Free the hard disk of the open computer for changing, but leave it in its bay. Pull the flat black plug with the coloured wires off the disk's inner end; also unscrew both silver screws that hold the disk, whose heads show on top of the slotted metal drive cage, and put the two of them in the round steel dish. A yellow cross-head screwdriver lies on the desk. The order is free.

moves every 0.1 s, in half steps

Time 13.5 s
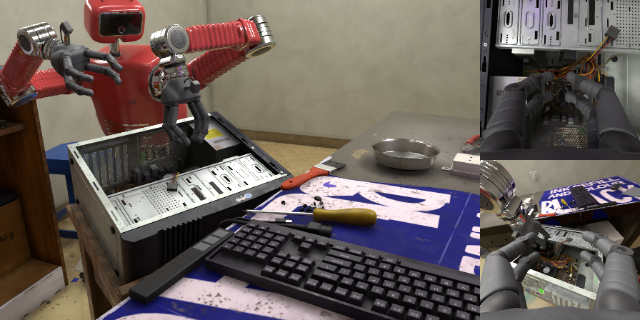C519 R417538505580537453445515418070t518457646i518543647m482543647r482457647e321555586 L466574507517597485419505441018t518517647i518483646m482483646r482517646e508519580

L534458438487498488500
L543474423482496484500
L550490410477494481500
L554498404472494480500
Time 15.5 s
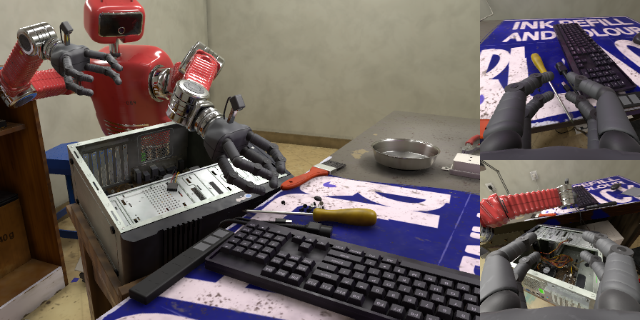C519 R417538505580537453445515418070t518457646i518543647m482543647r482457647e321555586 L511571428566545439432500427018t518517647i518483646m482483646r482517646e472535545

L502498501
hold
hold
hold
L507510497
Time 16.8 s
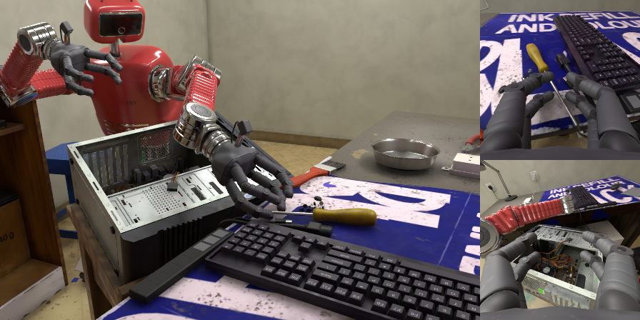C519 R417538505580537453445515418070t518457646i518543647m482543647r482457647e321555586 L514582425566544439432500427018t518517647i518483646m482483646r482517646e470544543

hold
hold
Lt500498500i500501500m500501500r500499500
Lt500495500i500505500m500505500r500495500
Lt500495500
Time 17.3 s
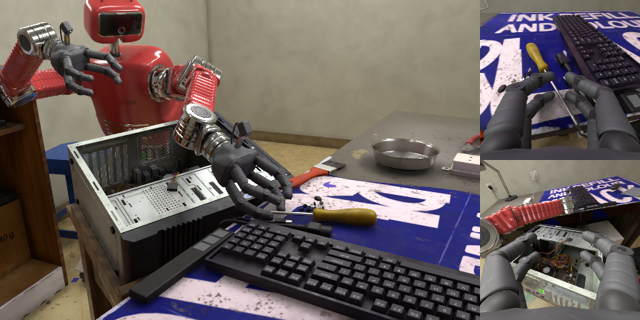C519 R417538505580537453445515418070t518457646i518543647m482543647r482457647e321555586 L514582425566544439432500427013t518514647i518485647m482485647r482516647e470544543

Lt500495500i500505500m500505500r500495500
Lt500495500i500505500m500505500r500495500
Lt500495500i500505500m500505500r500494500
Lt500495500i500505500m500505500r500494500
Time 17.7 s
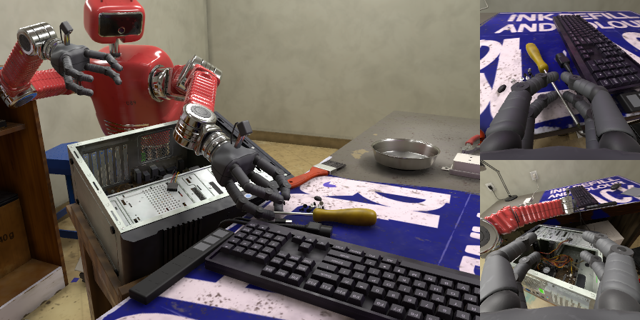C519 R417538505580537453445515418070t518457646i518543647m482543647r482457647e321555586 L514582425566544439432500427000t518507647i518491647m482490647r482512648e470544543

Lt500496500i500505500m500501500r500498499
Lt500498499i500503499m500504498r500495498
Lt500496497i500507496m500509496r500490495
L502502501t500498498i500504497m500506497r500492497
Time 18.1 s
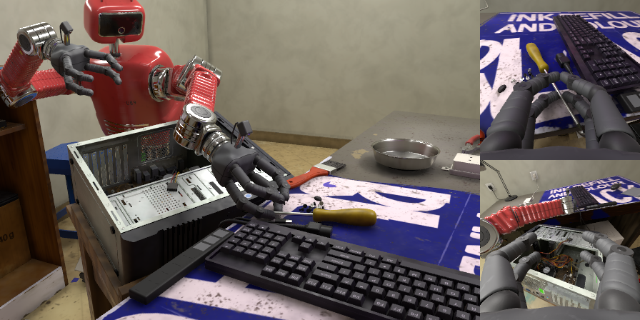C519 R417538505580537453445515418070t518457646i518543647m482543647r482457647e321555586 L514582425566544439432500427000t518506646i518493646m482491646r482512647e470544543

Lm500505498
hold
hold
L489498505
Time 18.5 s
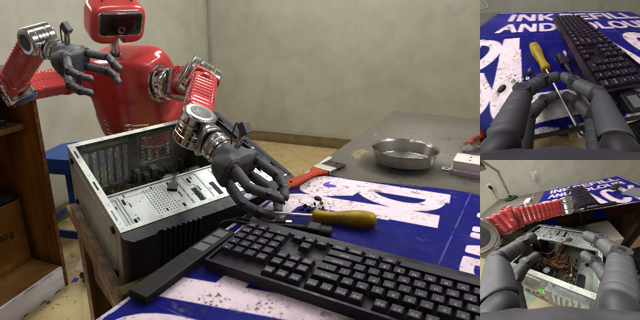C519 R417538505580537453445515418070t518457646i518543647m482543647r482457647e321555586 L514582425566544439432500427000t518506646i518493646m482491646r482511647e470544543

L474498509
L459496513
L452496512e501476508
L448498514
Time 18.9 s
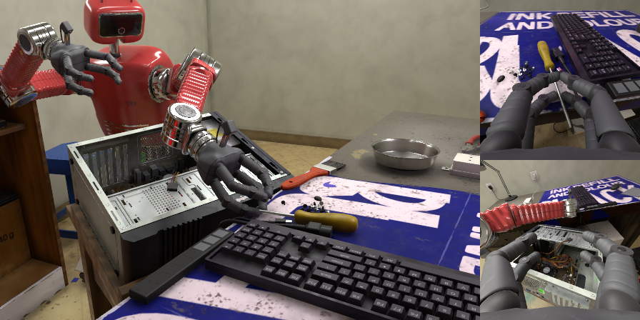C519 R417538505580537453445515418070t518457646i518543647m482543647r482457647e321555586 L506582427566544439432500427000t518506646i518493646m482491647r482510646e470539544

L450498516
L459498520e509480511
L470498525e519484511
L482498532e522478514
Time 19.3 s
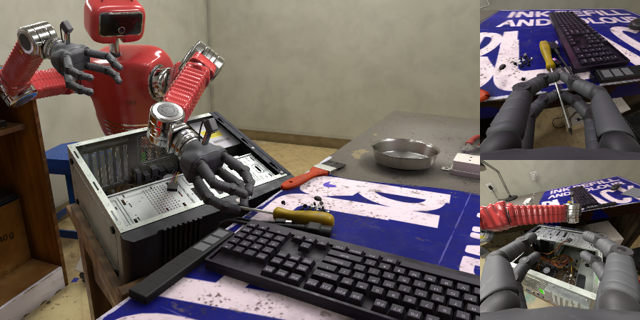C519 R417538505580537453445515418070t518457646i518543647m482543647r482457647e321555586 L498582432566544439432500427000t518506646i518493646m482490647r482510646e472535546

L488498533
L498494538
L507496542
L510496541
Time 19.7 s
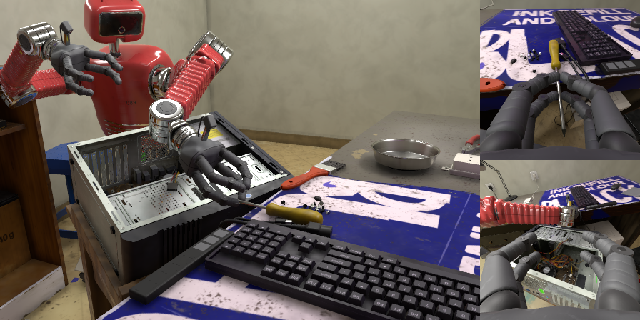C519 R417538505580537453445515418070t518457646i518543647m482543647r482457647e321555586 L498582439566544439432500427000t518506646i518493646m482491647r482509646e477529550

L506496536
L504496522
L500498510
hold
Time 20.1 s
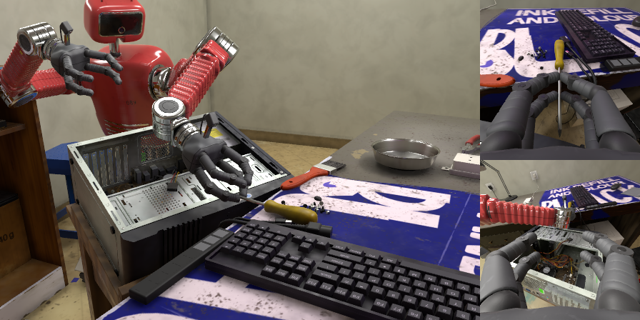C519 R417538505580537453445515418070t518457646i518543647m482543647r482457647e321555586 L498582443566544439432500427000t518506646i518493646m482490647r482509646e481526553

hold
L502496501i500503499r500496499
Lt500503500i500498500m500501499r500501500
Lt500511501i500490501m500492500r500509501
Lt500516501i500484501m500486500r500514501
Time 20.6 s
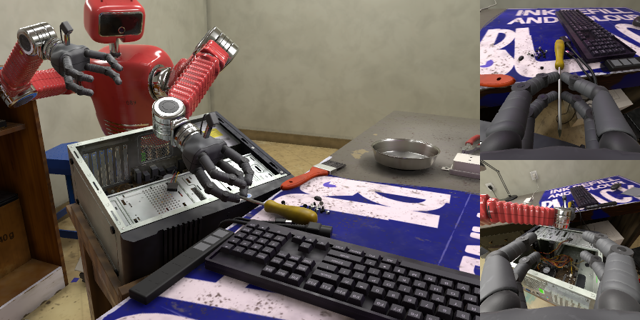C519 R417538505580537453445515418070t518457646i518543647m482543647r482457647e321555586 L498582443566544439432500427004t518510646i518490646m482489646r482511646e481526553

Lt500514500r500513500
Li500491500
hold
hold
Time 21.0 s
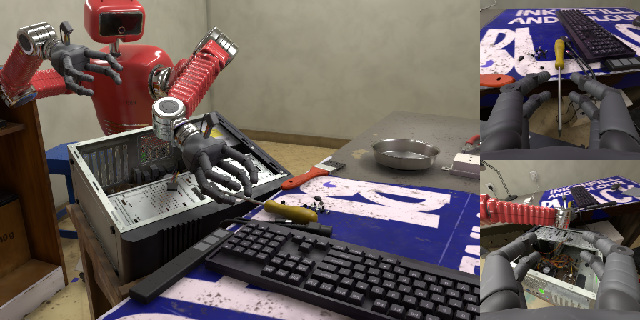C519 R417538505580537453445515418070t518457646i518543647m482543647r482457647e321555586 L498582443566544439432500427032t518524646i518476647m482477647r482524646e481526553

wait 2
L502494501
L504480498
L508464496
L511456491
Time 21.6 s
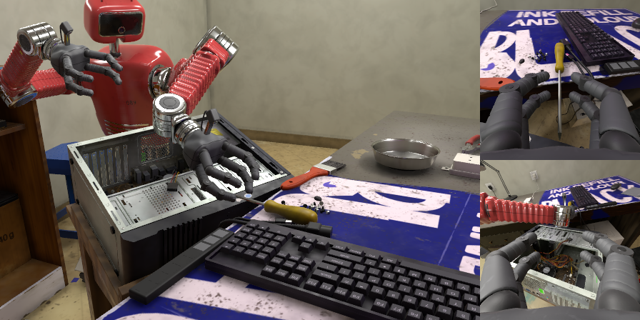C519 R417538505580537453445515418070t518457646i518543647m482543647r482457647e321555586 L499579442566544439432500427033t518524646i518476647m482476647r482524646e481526553

L518460486500502503500
L529470477504504505500
L540480467507506507500
L549490459509508509500
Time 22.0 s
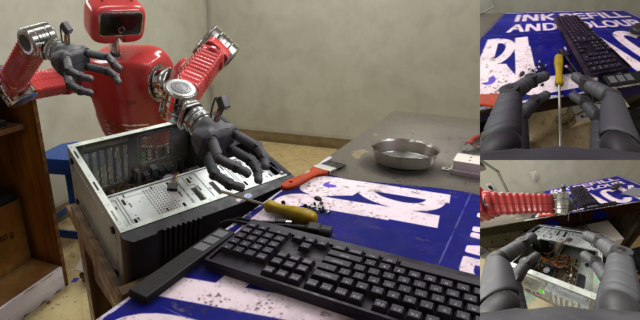C519 R417538505580537453445515418070t518457646i518543647m482543647r482457647e321555586 L504573437563548439430500428033t518524646i518476647m482476647r482524646e481527553

L551494456509508509500
L543494464507506507500
L529494477504504505500
L517494487
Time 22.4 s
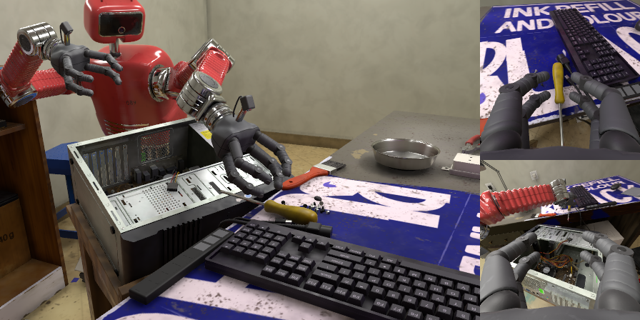C519 R417538505580537453445515418070t518457646i518543647m482543647r482457647e321555586 L513573430558554439427500431033t518524646i518476647m482476647r482524646e478534548

L508496496500502500500
hold
hold
hold
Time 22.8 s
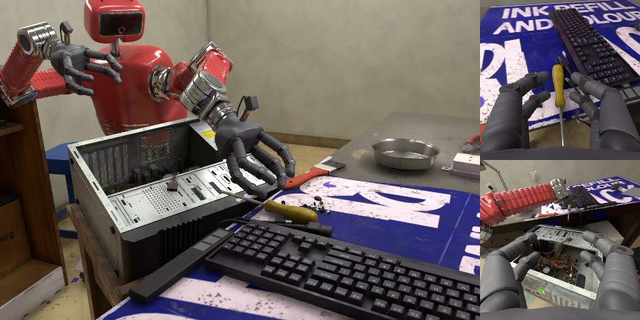C519 R417538505580537453445515418070t518457646i518543647m482543647r482457647e321555586 L514573429557555439427500432033t518524646i518476647m482476647r482524646e477535547

hold
L509512494
L517526487500498500500
L517534487
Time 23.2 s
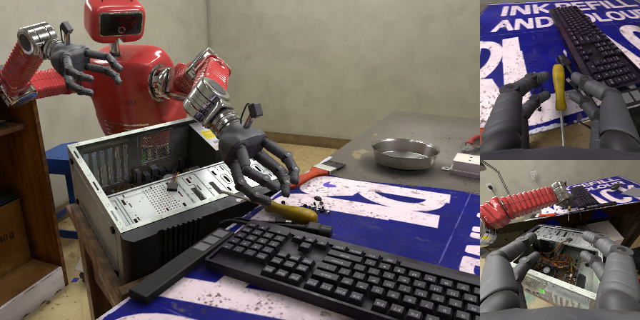C519 R417538505580537453445515418070t518457646i518543647m482543647r482457647e321555586 L516577427558555439427500431033t518524646i518476647m482476647r482524646e476539546

L510526493
L507518497
L503518500
L500512500
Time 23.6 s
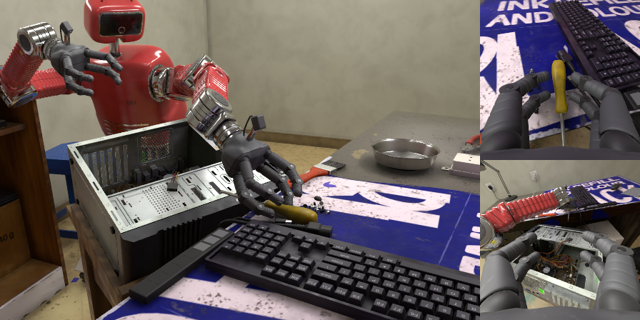C519 R417538505580537453445515418070t518457646i518543647m482543647r482457647e321555586 L517582426558555439427500431033t518524646i518476647m482476647r482524646e474544544

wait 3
Lt500499500i500502500m500502500r500499500
Lt500496500i500505500m500505500r500496500
hold
Lt500496500i500505500m500505500r500496500
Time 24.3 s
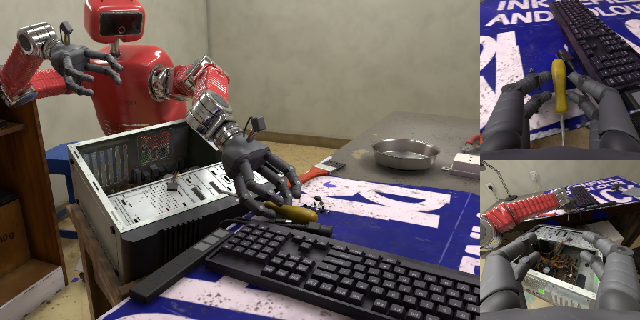C519 R417538505580537453445515418070t518457646i518543647m482543647r482457647e321555586 L517582426558555439427500431026t518521646i518479647m482480647r482521646e474544544

Lt500496500i500505500m500505500r500496500
Lt500496500i500505500m500505500r500496500
Lt500496500i500505500m500505500r500496500
Lt500496500i500505500m500506500r500496500
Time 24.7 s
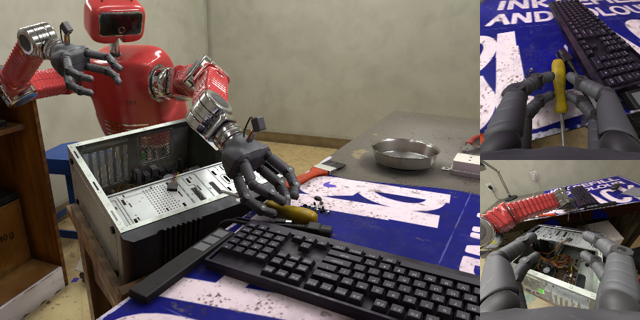C519 R417538505580537453445515418070t518457646i518543647m482543647r482457647e321555586 L517582426558555439427500431015t518516646i518485647m482485647r482517646e474544544

Lt500496500i500505500m500506500r500499500
Lt500496500i500505500m500501499r500501500
Lt500496500i500505500m500500499
Lt500496500i500505500
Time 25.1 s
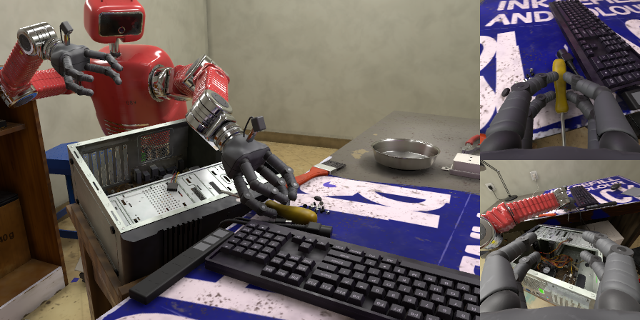C519 R417538505580537453445515418070t518457646i518543647m482543647r482457647e321555586 L517582426558555439427500431004t518511646i518491647m482486647r482518647e474544544

Lt500496501i500505500r500499500
Lt500496501
Lt500497500i500501500m500501500
Lt500497498i500506497m500506498r500494498
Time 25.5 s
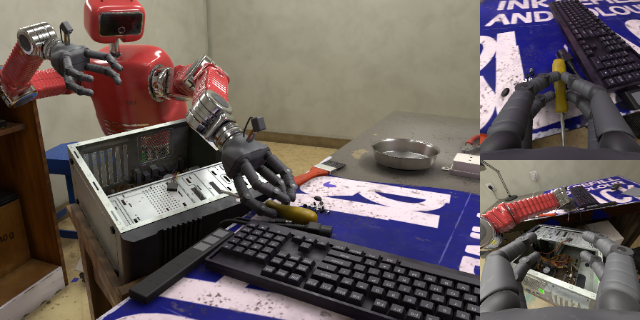C519 R417538505580537453445515418070t518457646i518543647m482543647r482457647e321555586 L517582426558555439427500431000t518507648i518494647m482485647r482518647e474544544

hold
hold
hold
L500482503
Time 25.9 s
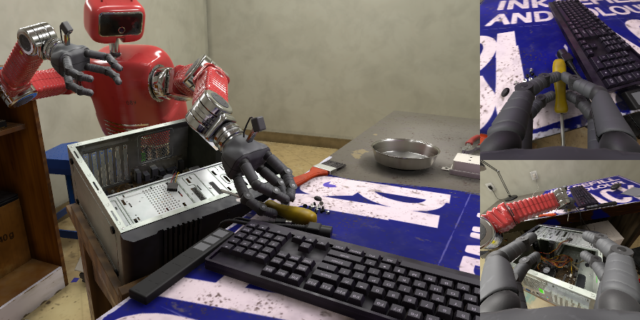C519 R417538505580537453445515418070t518457646i518543647m482543647r482457647e321555586 L517582426558555439427500431000t518507647i518495646m482486647r482517646e474544544

L499466504
L495452507
L490444510
L482426519
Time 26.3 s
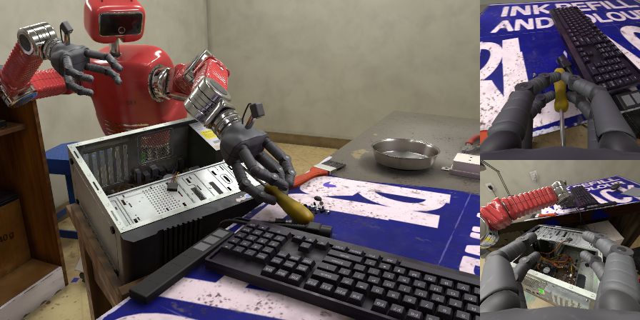C519 R417538505580537453445515418070t518457646i518543647m482543647r482457647e321555586 L516576427558555439427500431000t518507647i518495646m482486647r482517646e474539545

L476410527e521440530
L481406540500502500500e539436542
L496420551500506500500
L520442568500512500500t500498499i500504498
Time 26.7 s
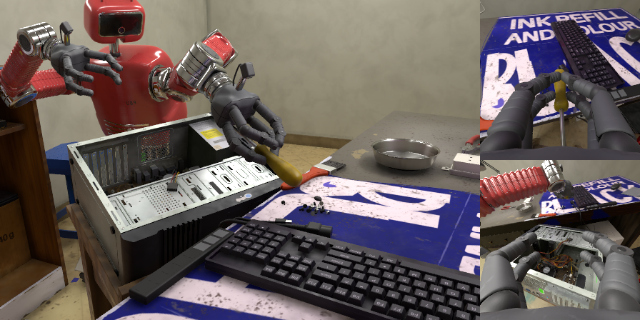C519 R417538505580537453445515418070t518457646i518543647m482543647r482457647e321555586 L512557435557554438426500433000t518507647i518495646m482486647r482517646e482526553

L541464581500516500500
L554484590502520501500e632516597
L555496588502520501500e634568591
L557500585502520501500e621608582
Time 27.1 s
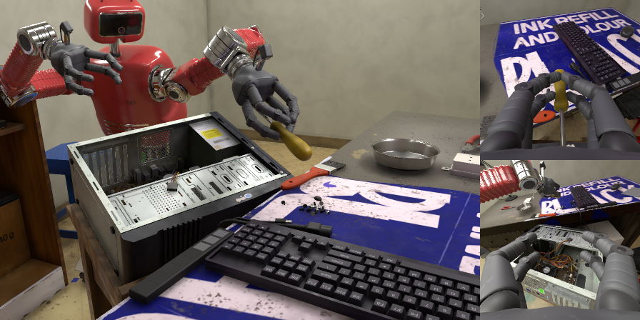C519 R417538505580537453445515418070t518457646i518543647m482543647r482457647e321555586 L521553452548555431418500443000t518508646i518495646m482487647r482517646e507528573

L557496585500520500500e598630573
L560496587500520500500
L558498584500520500500
L559500586500520500500
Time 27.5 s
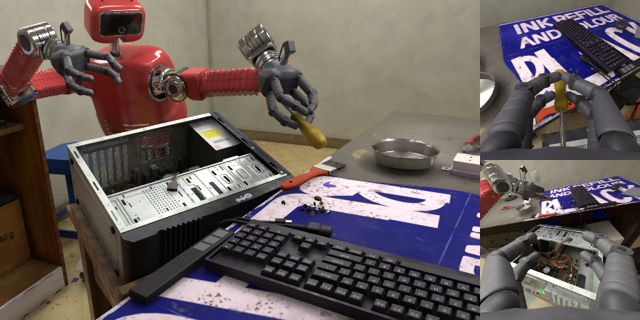C519 R417538505580537453445515418070t518457646i518543647m482543647r482457647e321555586 L532552468537554425410500456000t518508646i518495646m482487647r482517646e523557585

L563500594500522500500
L568500598501522498500
L572500603501522498500
L572500603503522500500
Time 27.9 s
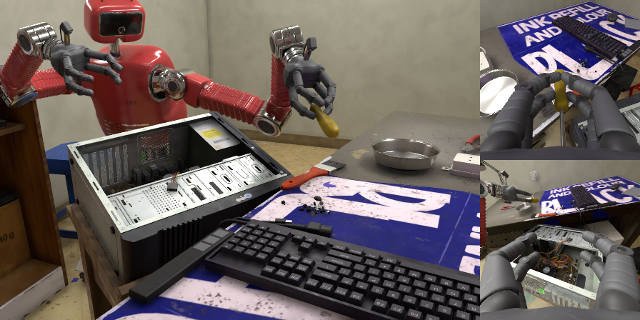C519 R417538505580537453445515418070t518457646i518543647m482543647r482457647e321555586 L544552488524554419404500471000t518508646i518495646m482487647r482517646e521583588

L570500602503524500500
L572498603503524500500
L570500602502524501500
L568498600500524500500
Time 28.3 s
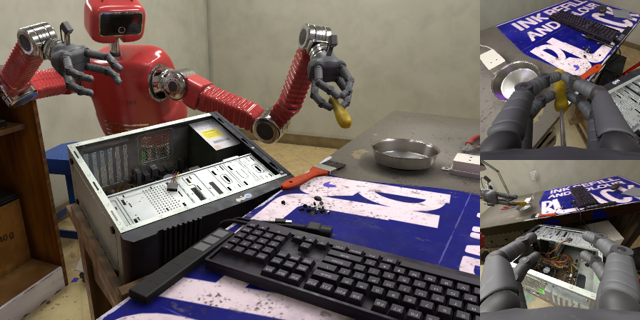C519 R417538505580537453445515418070t518457646i518543647m482543647r482457647e321555586 L557552508511554417401500487000t518508646i518495646m482487647r482517646e521589590

L570500602500524500500
L568504598503522500500
L564512585503518500500e516478522
L562522569501512498500e518486533
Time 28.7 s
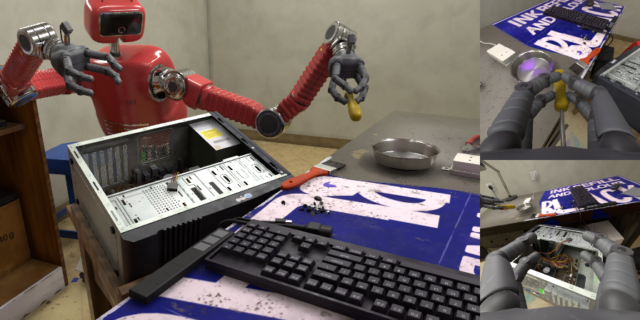C519 R417538505580537453445515418070t518457646i518543647m482543647r482457647e321555586 L570554527498554416400500503000t518508646i518495646m482487647r482517646e523586593

L558534554e516498539
L555542544e514506542
L544538534502500501500e511506540
L531526525e510502531
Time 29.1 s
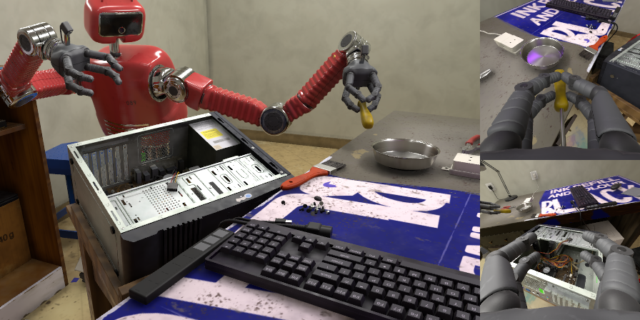C519 R417538505580537453445515418070t518457646i518543647m482543647r482457647e321555586 L581562537495554416400500505000t518508646i518495646m482487647r482517646e526586601

L517510514
hold
L502498501t500498498
hold
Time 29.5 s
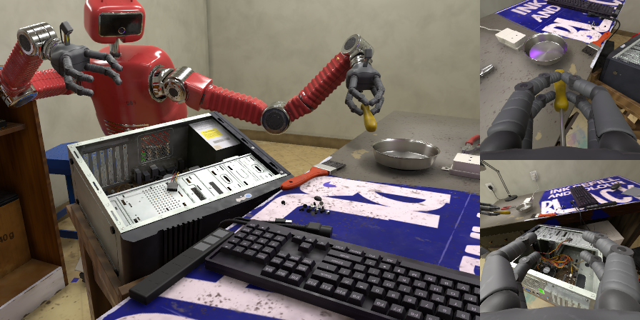C519 R417538505580537453445515418070t518457646i518543647m482543647r482457647e321555586 L583564538495555416400500505000t518508646i518495646m482487647r482517646e527586603

L500500503t500498499
L499514502e500514514
L502530501e499524526
L502538501t500498499e497528525
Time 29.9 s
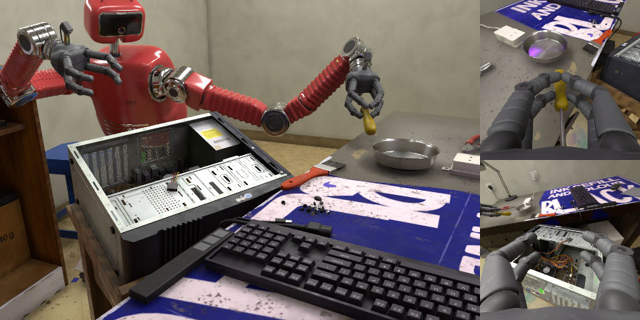C519 R417538505580537453445515418070t518457646i518543647m482543647r482457647e321555586 L583567538496555417400500505000t518508646i518495646m482487647r482517646e527589606

L500534503
L499526502
L500522503
L500520503
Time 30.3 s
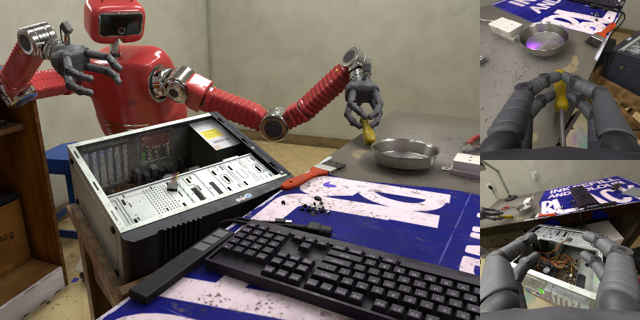C519 R417538505580537453445515418070t518457646i518543647m482543647r482457647e321555586 L583574538496555416400500505000t518508646i518495646m482487647r482517646e525593608

L500520503
L502522501
L500520500
L499520502
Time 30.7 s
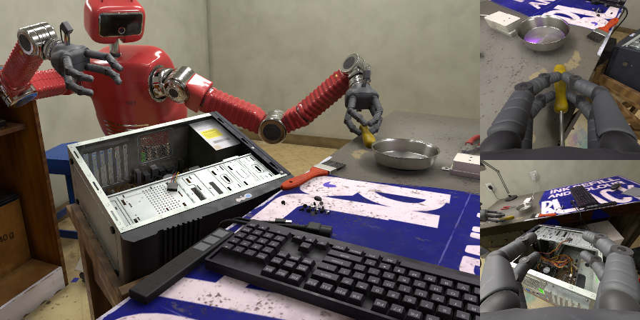C519 R417538505580537453445515418070t518457646i518543647m482543647r482457647e321555586 L583579538496555416400500505000t518508646i518495646m482487647r482517646e524596610

L500518503
L502510501
hold
hold
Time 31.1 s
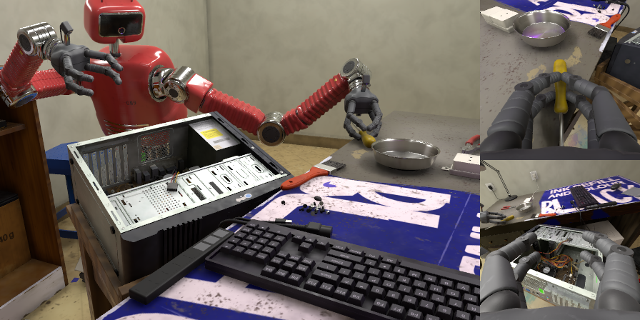C519 R417538505580537453445515418070t518457646i518543647m482543647r482457647e321555586 L583581538495555416400500505000t518508646i518495646m482487647r482517646e524598610

L500498503
hold
hold
hold
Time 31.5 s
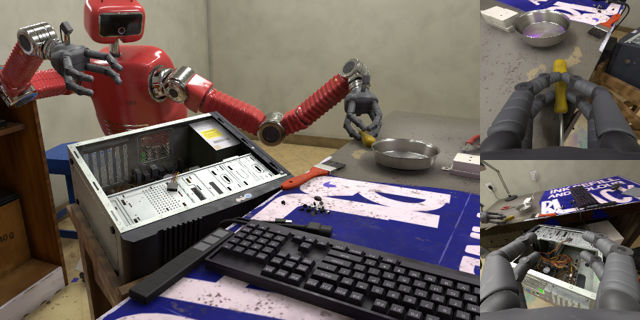C519 R417538505580537453445515418070t518457646i518543647m482543647r482457647e321555586 L583581538495555416400500505000t518508646i518495646m482487647r482517646e524598610

hold
hold
hold
hold
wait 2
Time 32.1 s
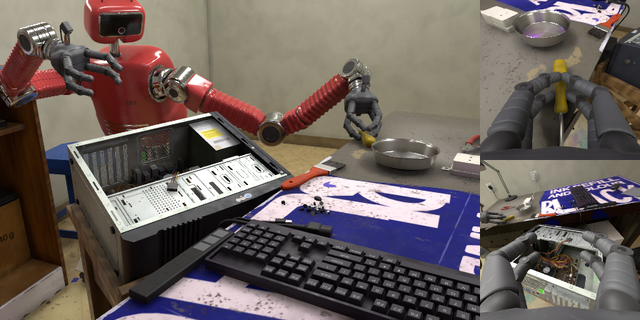C519 R417538505580537453445515418070t518457646i518543647m482543647r482457647e321555586 L583581538496555416400500505000t518508646i518495646m482487647r482517646e524598610

hold
hold
hold
hold
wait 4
